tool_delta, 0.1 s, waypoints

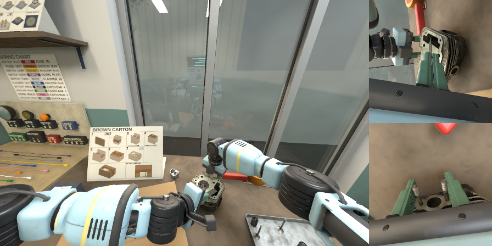R 148 532 482, -1 100 1, 76 1 -65, 47. L 74 420 306, 59 52 62, -34 85 -39, 1. Base. Head -7 23. Camera 570, 0 39 92, 100 0 0

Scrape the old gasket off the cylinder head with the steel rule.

R500500500500500499490 L487481562500501500499 B500500500 E501500
